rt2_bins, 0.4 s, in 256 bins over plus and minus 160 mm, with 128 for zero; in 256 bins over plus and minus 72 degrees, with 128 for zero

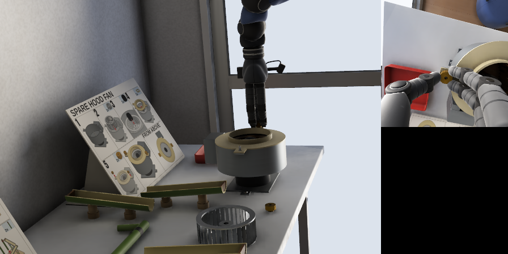R 748 -389 953, 0 -1 -100, -33 94 -1, 13, tips 0 -19 176, 15 17 178, -15 17 178. Base. Camera 38 1237 1412, 48 -84 -26, -87 -48 -9

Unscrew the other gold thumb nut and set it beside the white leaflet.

0 129 129 128 128 128 203 255 128 128 128 128 128 128 128 128 128 128 128 128
